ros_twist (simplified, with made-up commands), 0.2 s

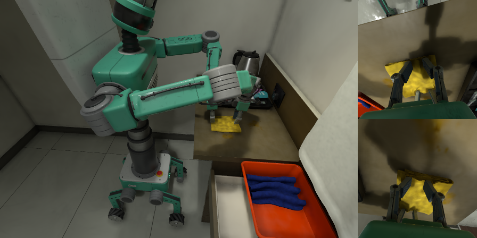R 527 52 796, -9 0 -100, -1 -100 0, 31. L 404 54 794, 14 0 -99, 1 100 0, 25. Base. Camera 287 -686 1400, -7 76 -64, 100 8 -1

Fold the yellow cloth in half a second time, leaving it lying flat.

right_twist: {linear: {x: -0.002, y: -0.003, z: 0.032}, angular: {x: 0.00, y: 0.00, z: 0.00}}
right_gripper: {position: 0.031}
left_twist: {linear: {x: 0.002, y: -0.002, z: 0.034}, angular: {x: 0.00, y: 0.00, z: 0.00}}
left_gripper: {position: 0.025}
cmd_vel: {linear: {x: 0.000, y: 0.000}, angular: {z: 0.00}}
